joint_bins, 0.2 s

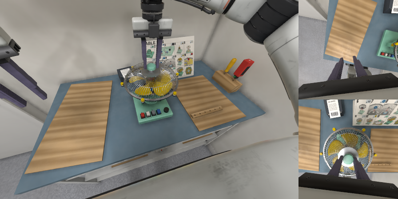R joints 109 23 -92 71 -75 101 56, 533 -137 293, 0 0 -100, -13 -99 0, 43. L joints 125 52 -102 103 114 -101 -109, 421 261 314, 0 0 -100, 35 -94 0, 39. Torso joints 389. Base. Head -15 50. Camera 145 -21 534, 62 -17 -76, -27 -96 0

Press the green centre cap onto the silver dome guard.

127 128 127 129 127 127 128 59 128 128 128 128 128 128 128 77 128 128 128 128 128 128
